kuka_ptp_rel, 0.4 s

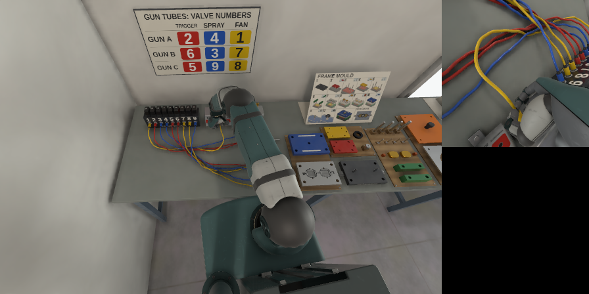R joints -7 79 62 25 -90, 694 40 41, 27 -58 -77, 5 81 -58, 0, tips 20 39 104, 20 55 106, 7 44 63. Torso joints 832. Base. Head -10 59. Camera 3 163 948, 51 -9 -86, -17 -98 0

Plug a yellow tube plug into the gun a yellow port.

PTP_REL {A1 -0.72, A2 -2.82, A3 6.26, A4 -3.66, A5 0.39}
SET_base({forward 0.6, left 0.0, turn_left -0.10})
